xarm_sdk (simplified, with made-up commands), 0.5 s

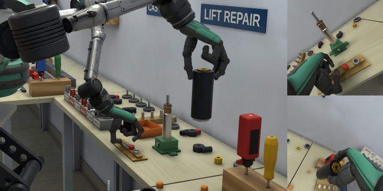R 609 -180 325, 1 -1 -100, 99 17 1, 44, tips 15 17 124, 24 76 125, 7 77 125, -10 43 56, -22 41 51. L 422 162 22, 9 -7 -99, -92 -39 -6, 20, tips 17 -22 106, 17 -72 108, 6 -43 73, -10 -40 65, -21 -39 58. Camera 444 -1297 535, 2 97 -23, 100 -1 2
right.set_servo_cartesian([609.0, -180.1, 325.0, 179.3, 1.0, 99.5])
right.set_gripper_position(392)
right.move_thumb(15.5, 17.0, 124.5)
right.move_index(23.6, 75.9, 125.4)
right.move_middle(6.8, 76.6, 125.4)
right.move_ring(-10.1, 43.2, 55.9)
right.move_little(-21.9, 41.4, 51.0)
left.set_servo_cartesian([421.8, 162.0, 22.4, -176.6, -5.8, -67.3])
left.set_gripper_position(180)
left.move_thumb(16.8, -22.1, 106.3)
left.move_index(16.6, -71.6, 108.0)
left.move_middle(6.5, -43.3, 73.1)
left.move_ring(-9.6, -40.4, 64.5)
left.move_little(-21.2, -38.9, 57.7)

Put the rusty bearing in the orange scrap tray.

right.set_servo_cartesian([608.2, -179.9, 327.2, 179.3, 1.0, 99.5])
right.set_gripper_position(261)
right.move_thumb(17.3, 41.9, 118.5)
right.move_index(22.1, 63.2, 122.7)
right.move_middle(6.7, 63.9, 121.6)
right.move_ring(-10.2, 43.5, 55.7)
right.move_little(-21.3, 40.6, 51.7)
left.set_servo_cartesian([433.1, 162.9, 121.2, -176.6, -5.9, -67.4])
left.set_gripper_position(184)
left.move_thumb(16.1, -21.7, 106.4)
left.move_index(16.5, -71.7, 108.0)
left.move_middle(6.5, -43.1, 74.4)
left.move_ring(-9.7, -40.1, 65.0)
left.move_little(-21.2, -38.9, 59.7)
